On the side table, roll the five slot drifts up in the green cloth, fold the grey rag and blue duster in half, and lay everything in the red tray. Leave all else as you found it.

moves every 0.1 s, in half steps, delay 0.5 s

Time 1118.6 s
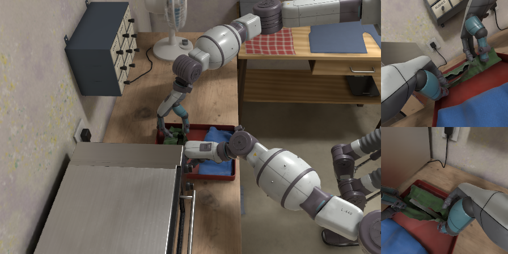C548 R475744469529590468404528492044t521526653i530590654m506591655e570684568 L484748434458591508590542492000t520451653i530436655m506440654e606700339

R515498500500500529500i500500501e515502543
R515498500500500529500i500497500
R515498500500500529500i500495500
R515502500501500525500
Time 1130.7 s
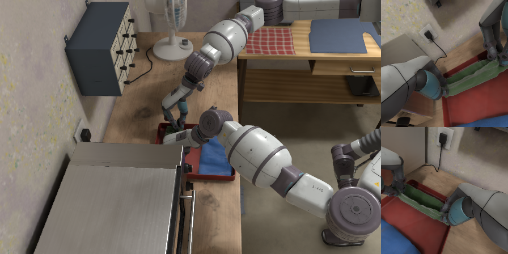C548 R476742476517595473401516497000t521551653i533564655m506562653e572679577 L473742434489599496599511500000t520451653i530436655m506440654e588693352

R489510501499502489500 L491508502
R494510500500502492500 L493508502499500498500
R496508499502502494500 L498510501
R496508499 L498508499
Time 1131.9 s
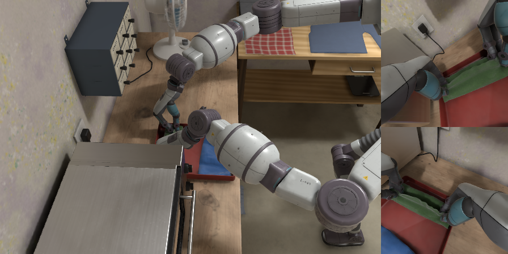C548 R472747476533590472406534499000t521552653i533564655m506562653e568681565 L469746435495600494600505501000t520451653i530436655m506440654e584694357

R496498501498500499500 L496496499502500501500
R493498502 L494496498
R493498502 L494496498
R492498500 L494496500
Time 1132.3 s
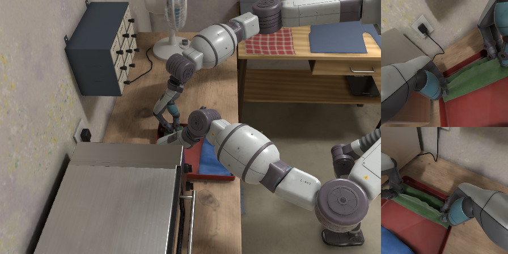C548 R472747476533590472406534499000t521552653i533564655m506562653e568681565 L469746435495600494600505501000t520451653i530436655m506440654e584694357

R489498501 L491498502
R489500501 L489500501
R489502501 L487500501
R489500501 L488500499
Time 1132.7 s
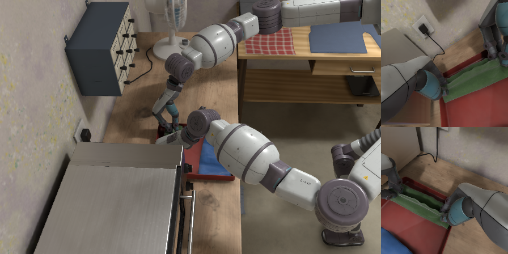C548 R471746476533590471406534498000t521552653i533564655m506562653e568681564 L468745435495600495600505501000t520451653i530436655m506440654e583694357

R489500501 L490500499
R489500501 L490500499
R489500501e496492491 L489500501
R489500501 L489500501
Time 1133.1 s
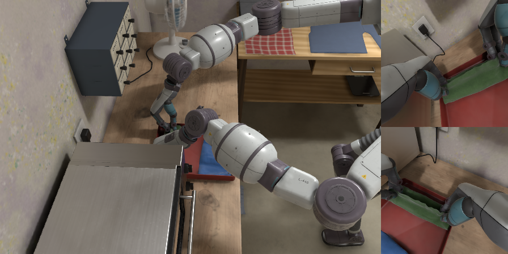C548 R468746476533590471406534498000t521552653i533564655m506562653e568681562 L466745435495600495600505501000t520451653i530436655m506440654e582694359

R489500501t503519493i496485494m501496498 L489500501
R493502502t502513496i497489496m501498500
Rt502514495i497488495m501498499
Rt503517494i498486495m500497499
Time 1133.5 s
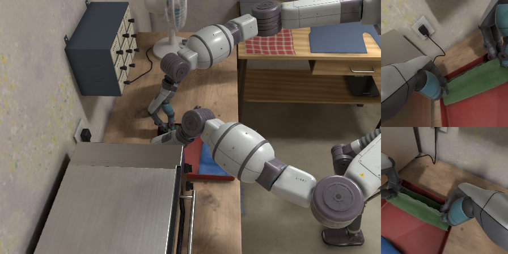C548 R466746476534590471406535498000t521551653i533564655m506562653e567681560 L464745435495600495600505501000t520451653i530436655m506440654e581694360

Rt503519493i498484494m500496498
R500504500500500500500t504521492i499483493
Rt504523491i499482492m501495497
Ri498482493
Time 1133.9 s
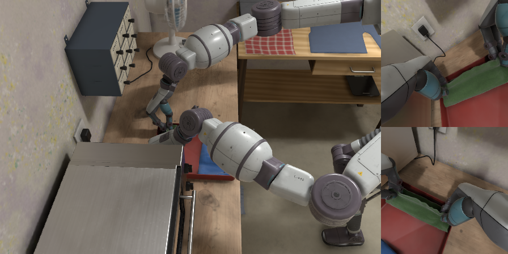C548 R465746477533590471406534499000t520551653i531564655m506561654e567680559 L463745435495600495600505501000t520451653i530436655m506440654e580694361

hold
Ri496483493 L498502499
hold
hold
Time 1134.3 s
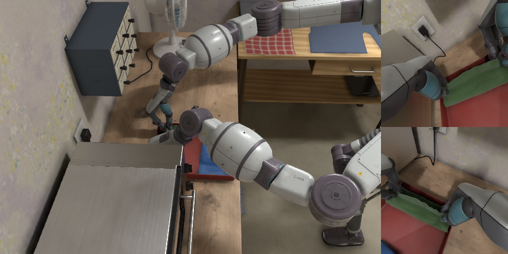C548 R465746477533590471406534499000t521551653i532564655m506561654e567680559 L463745435495600495600505501000t520451653i530436655m506440654e580694361

hold
R500500500498496508500 L498500499502500501500
R502498499498492514500
R504498501499492518500
R504496499499492518500t503520493i498485494m500496498 L499498502501502502500
R504496501497492518500t503522492i497484494m500495498
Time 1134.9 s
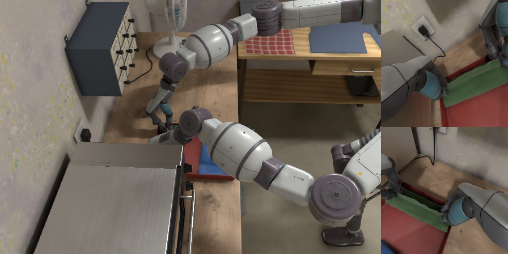C548 R465746477533590471406534499000t520551653i531563655m506561654e567680559 L463745435495600495600505501000t520451653i530436655m506440654e580694361

R502494499497492518500t503520493i497485494m500496498 L498500499
R498496501498494514500t503518494i498487495 L496500499501502502500
R494498500499494510500t504517494i500487495m500497498 L494498500
R492498500497494510500t503514495i499489496m500498499 L492500500501502502500e498494499
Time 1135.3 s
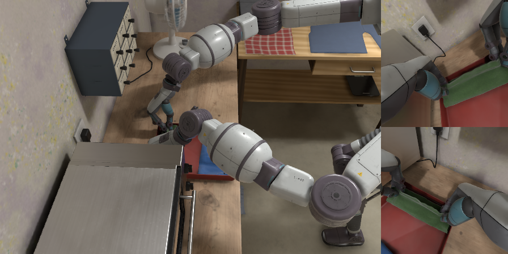C548 R465746477524593472403524494000t520551653i531563655m506562654e569681566 L462745435494600496600506501000t520451653i530436655m506440654e581694361

R491498502497496510500t503512496i499491497 L490498499501502504500
R493498504497496510500 L492500500
R496500501500496508500 L494502500499500502500
R496500501 L496500501499500502500
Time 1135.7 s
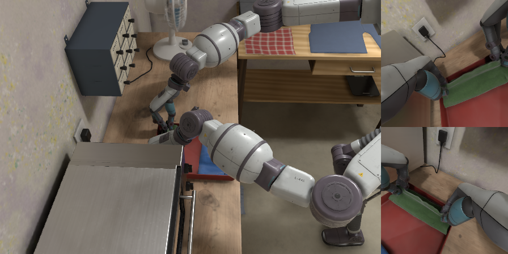C548 R465745477515595472401512489000t519551654i530563655m506561654e570682570 L462745435493600497600507500000t520451653i530436655m506440654e581694360

R498500499499498502500
hold
hold
hold
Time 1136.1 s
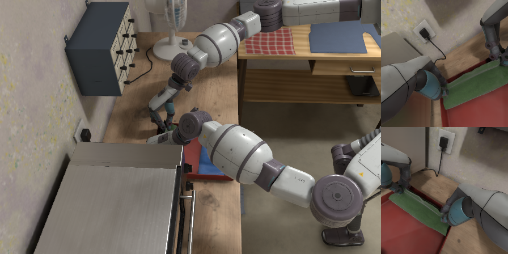C548 R463744477509595471401505485000t519550654i531563655m505561654e571683572 L460745435491600497600509499000t520451653i530436655m506440654e581694361

Rt503511496i499492497m501499499 Lt503479492i499516493m500505496
Rt503503498i499500499m500506500 Lt502490496i500506497m500497499
Rt502491500i499512501m500515501 Lt502506499i500491499m500486500
Rt502485500i499520500m500514500 Lt501515500i500483500m500480501
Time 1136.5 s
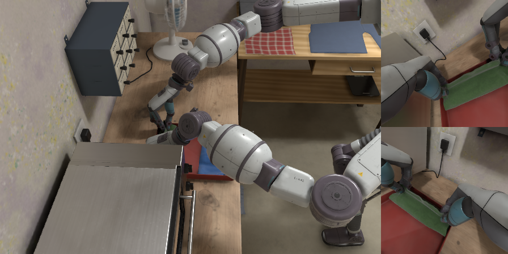C548 R462744477508595471401504484000t519550654i531563655m505561654e571684572 L460745435490599497599510499000t520451653i530436655m506440654e581694361

Rt502485500i499520500m500514501 Lt501518501i500482500m500481501
Rt500491500i500511499m500513502 Lt500512501m500490500
Rm500512502 Li500497500
Rm500512502 Lt500501500
Rm500511503
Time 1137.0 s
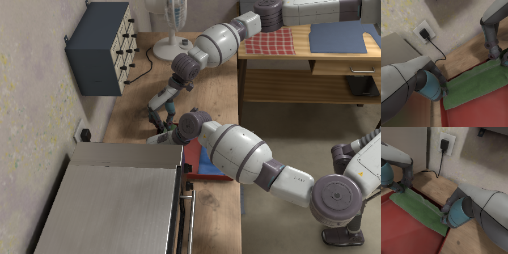C548 R462744477508595471401504484008t521542653i530571656m506571653e571684572 L460745435490599497599510499007t521455652i530428654m506428654e581694361

Rm500510503 Lt500499500
Rm500510503
Rm499510503
R496506499500500500500m499509504
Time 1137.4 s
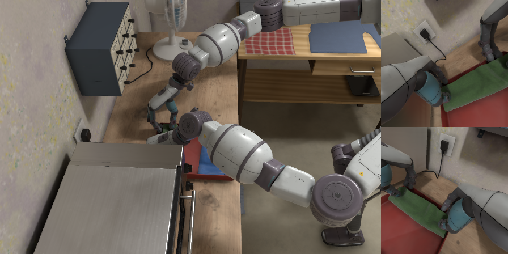C548 R463744477508596471401504485026t521534653i530582655m506578652e571683573 L460744435490599497599510499029t521467653i530417655m506418654e581694361

R494506498500500506500e501498504 L496500501499502504500
R494506500499500512500e503500511 L494500500500502508500
R494506500498500514500 L494500500499500510500
R494504500498500514500 L494500500499500510500
R494504500498500514500m500504501 L494500500499500510500
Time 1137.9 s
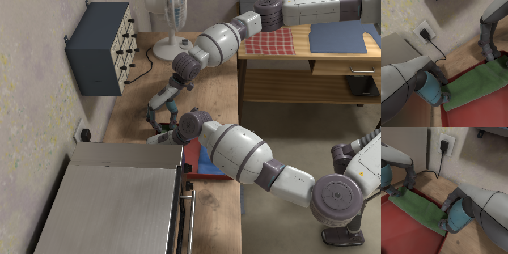C548 R463744477508596471401503485028t521533653i530582655m506583653e571683573 L460745435490599497599510499028t522466653i530418655m506418654e581694361

R494502500498500514500 L494500500499500510500
R494500498499500512500m500503501 L494498500500500508500
R495498496499500512500m499502501 L496498501500500508500
R497496497497500512500m499501501 L498498501502500509500
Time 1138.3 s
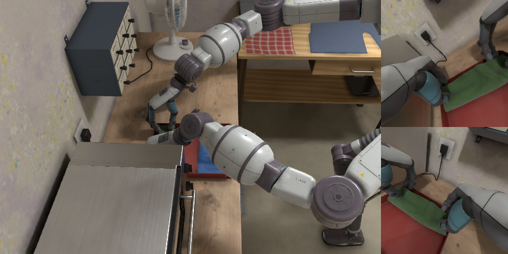C548 R461744477499596471401495485030t521533653i530582655m506585655e573684575 L459744436484599497599516498028t522466653i530418655m506418654e582695360

R499500498497500510500m500499500 L498500501500500508500
R498498499499500510500m501496499 L496498499500500508500
R497498497499500510500m501496498 L496498501500500506500
L498500499501500504500
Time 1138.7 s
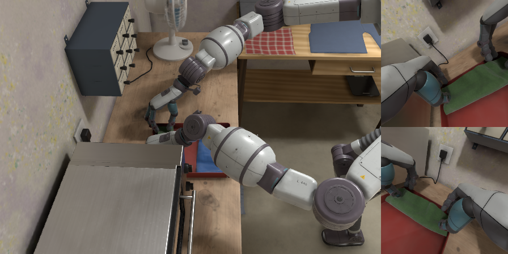C548 R460744477490595471402485485030t521533653i530582655m506586656e574686577 L457744436478597497597522498028t522466653i530418655m506418654e583696359

R500500500
Rm500499500
hold
hold
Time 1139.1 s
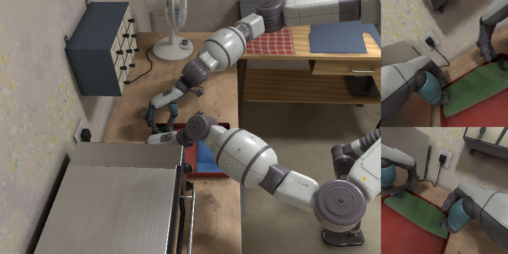C548 R459743476483594470404478485029t521533653i530582655m506585656e575689579 L456743436472596497596528498028t522466653i530418655m506418654e584697359

R500496500 L501496502
R500492500 L501490502
R501484502e498486508 L501484502
R505482504e499484510 L504482501
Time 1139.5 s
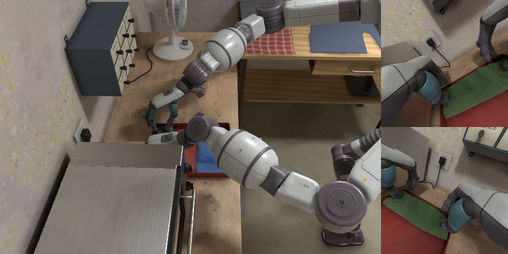C548 R459743476481593469404476485028t521533653i530582655m506582655e575689579 L456743436471596497596529498028t522466653i530418655m506418654e585698358

R507476504501500498500 L508478502501502498500
R510476503500502492500 L511474505
R512480503500504484500 L517476507502504494500
R512486503502506478500 L519478505505506491500
R512484503503506474500 L520480503505506489500e500476485
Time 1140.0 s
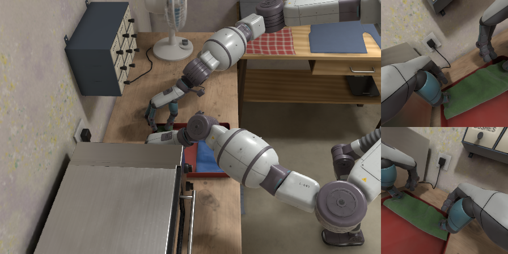C548 R459741476481593469404476486028t521533653i530582655m506582655e575687580 L456741436471596497596529498028t522466653i530418655m506418654e584697358

R514486502503506474500 L522484504505506489500
R515486504501506473500e487472486 L524482504505504489500
R515486506501506473500 L521480506505504489500
R513488506502504478500 L519484505505504489500
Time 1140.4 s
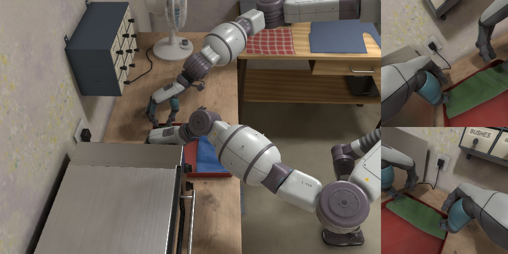C548 R462737477488595470402484488028t521533653i530582655m506582655e574683580 L459736437473596499596527496028t522466653i530418655m506418654e585694356

R510492503503504482500 L515488504505504491500
R508494500502504486500 L512490501502504494500
R506496500501502490500 L508492500501502496500
R504498501 L504496501
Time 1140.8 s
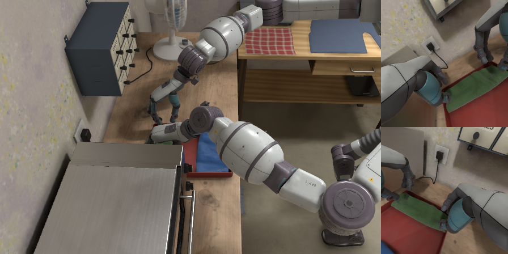C548 R465734478505595471400503492028t521533653i530582655m506582655e572677577 L464732438481598503598520494028t521466653i530418655m506418654e585690354

R501498502501500498500
hold
hold
hold
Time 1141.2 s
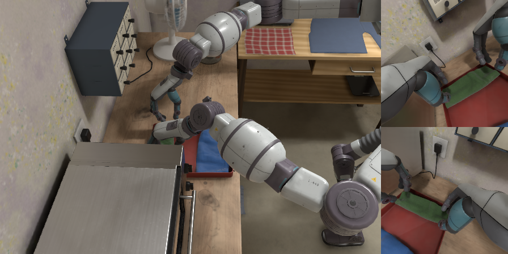C548 R468732478516594471401515495028t521533653i530582655m506582655e570676575 L468730439486599505599514491028t521466653i530418655m506418654e586689352

R509494505504502501500 L508496500
R520488512505502504500 L518492501
R534476520509502506500 L529484502498500499500
R545470525512504508500e515470545 L537480502496500501500
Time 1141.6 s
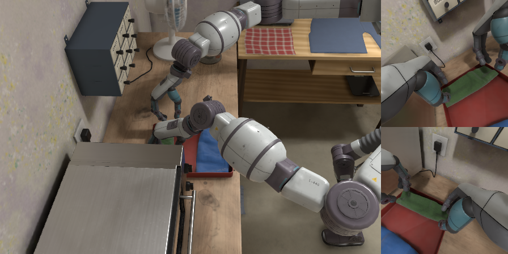C548 R469732479518594471402517495028t521533653i530582655m506582655e570675575 L468729439487599506599514491028t521466653i530418655m506418654e585689353

R557464534516506511500e518462555 L547476502496500501500
R569468542516506509500e523464560 L555478503496500499500
R574474547514504508500 L561482504496500499500
R573484553511504507500 L563486505496500499500
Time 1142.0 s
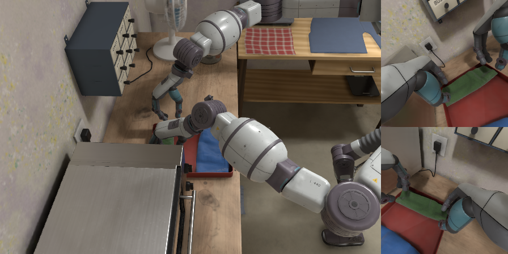C548 R471730480516595474401515496028t521533653i530582655m506582655e572674579 L470729439487599506599514491028t521466653i530418655m506418654e587689351

R572492557509502505500 L565494505e523490475
R571498559507502504500 L565498505499500496500
R571502559505502504500 L563500505
R573506559506502502500e549494565 L563504505499500496500
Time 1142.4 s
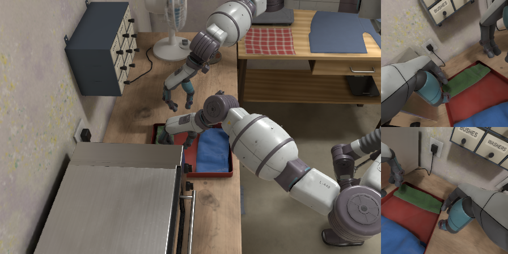C548 R484724488507598484400508502028t521533653i530582655m506582655e577667592 L481724440486599503599514491028t521466653i530418655m506418654e591687346

R572506561506502502500e551492564 L562504507
R571504561505502504500e554494562 L564504507499500496500
R571506561505502504500e555496558 L565506505
R571504561505502504500 L562506507
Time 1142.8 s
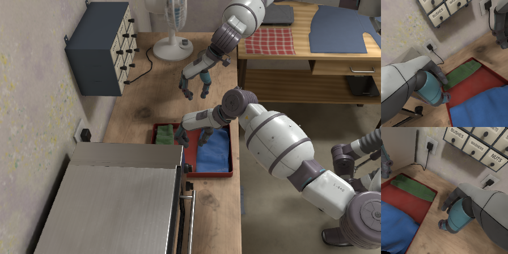C548 R499722500501599490400502504028t521533653i530582655m506582655e586666607 L494722440487599502599513491028t521466653i530418655m506418654e596685341

R571504559506502502500 L562506507
R571506559506502502500 L564504507499500496500
R569504558505502504500 L565504505e519492484
R569506558505502504500 L563504505e519490484
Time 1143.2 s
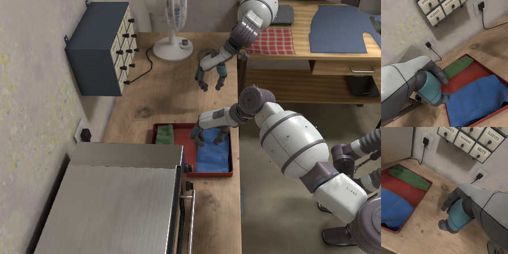C548 R514723513498600493400498506028t521533653i530582655m506582655e598665620 L508723441488599501599512491028t521466653i530418655m506418654e601685337

R562504552505502504500 L555504505
R551504543504502501500 L546504504499500496500
R535502530504502501500 L532504503
R525502521e527494516 L522504502
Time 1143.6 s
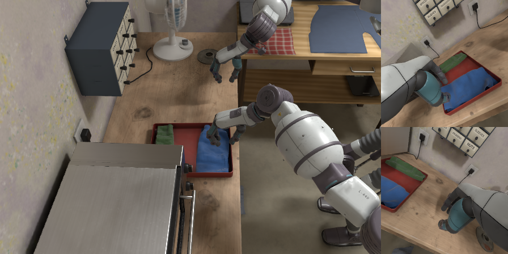C548 R529724526494600497400495507028t521533653i530582655m506582655e612665631 L522724442489599501599511491028t521466653i530418655m506418654e605685334

R513502512e514494508
Re503492503 L504500501
hold
hold
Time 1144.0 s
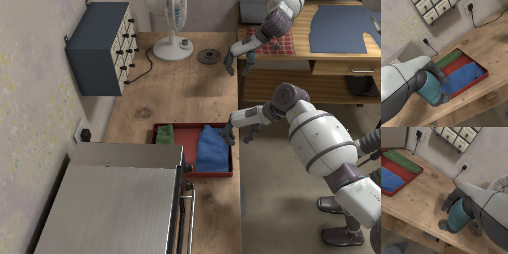C548 R540725535492600500401492509028t521533653i530582655m506582655e622665638 L532725443490600501599510491028t521466653i530418655m506418654e608684332

hold
B499502498
B498506496
B496510492
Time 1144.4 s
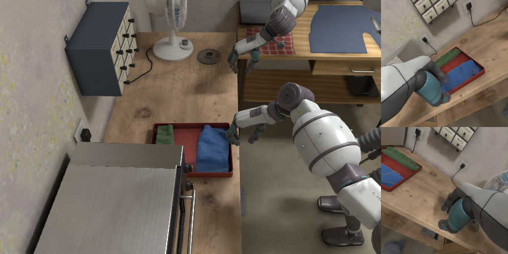C548 R543725538491600501401491509028t521533653i530582655m506582655e625664640 L535725443491600501599509491028t521466653i530418655m506418654e608684331

R501500496 B494514489
B493518486
B492522483
B490525480
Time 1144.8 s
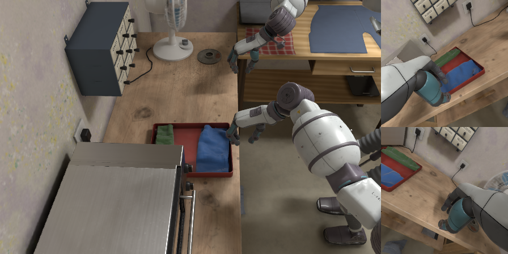C548 R544725538492600501401491509028t521533653i530582655m506582655e626664639 L535725444491600501599509491028t521466653i530418655m506418654e608684331

B489528477
L501500498 B488531475
B488534473
B487536472
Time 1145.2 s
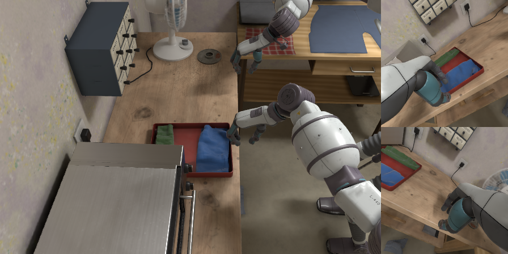C548 R548725537492600501401491513028t521533653i530582655m506582655e635664634 L536725442491600501599509487028t521466653i530418655m506418654e604684327

B486538471
B485539470
B485539468
B485539468
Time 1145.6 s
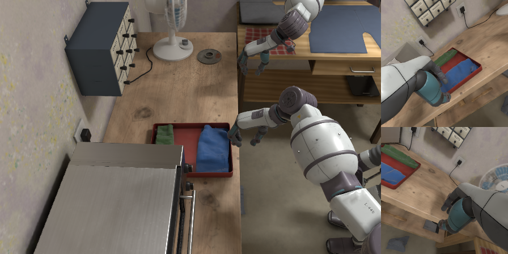C548 R555725534492600502402491520028t521533653i530582655m506582655e650664625 L537725441492600502598509480028t521466653i530418655m506418654e597684321

B486540468
B486539469
B486538470
B486537471
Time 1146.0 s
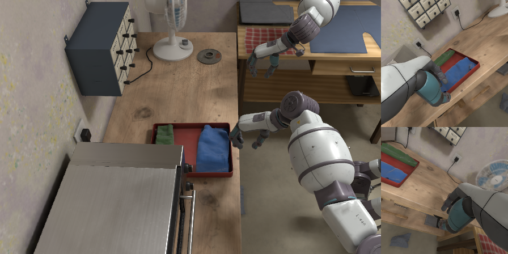C548 R565725529492600503404491528028t521533653i530582655m506582655e667664612 L538725438492600502596509472028t521466653i530418655m506418654e587684313

B487535473
B488532474
B489530476
B490527478
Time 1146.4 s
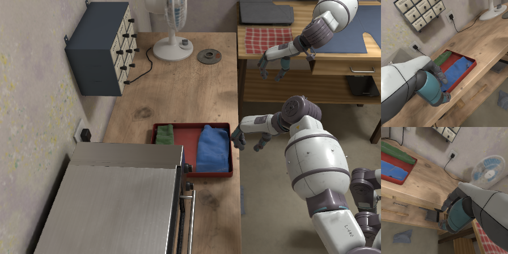C548 R574725524492600503407491537028t521533653i530582655m506582655e684664596 L539725435492600503593509463028t521466653i530418655m506418654e576684307

B491524482
B492520485
B493516487
B495512490
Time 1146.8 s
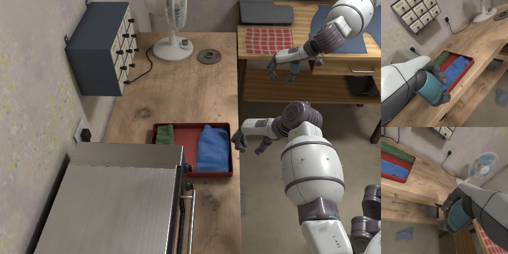C548 R582725518492600504411491544028t521533653i530582655m506582655e696664582 L540725433492600504589509456028t521466653i530418655m506418654e567684302

B497508493
hold
hold
hold
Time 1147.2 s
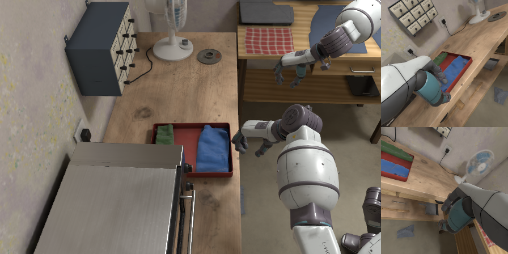C548 R586725514493600504413491548028t521533653i530582655m506582655e702664575 L540725431492600504587509452028t521466653i530418655m506418654e562684299

hold
hold
hold
R498512499500498500500 L507510506500498500500
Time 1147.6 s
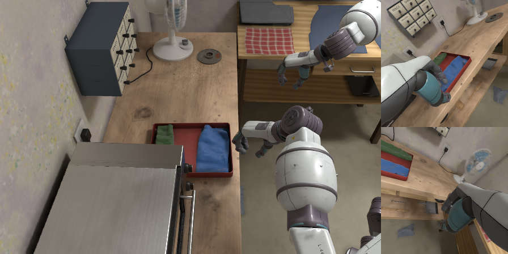C548 R588725513493600505414491550028t521533653i530582655m506582655e706664571 L541725431493600504586509450028t521466653i530418655m506418654e560684298

R498526501 L514520516
R497544503498496501500 L526532528498496501500
R495554505498492501500 L532542534498494501500
R492572506496490501500e509524498 L542554543496492501500
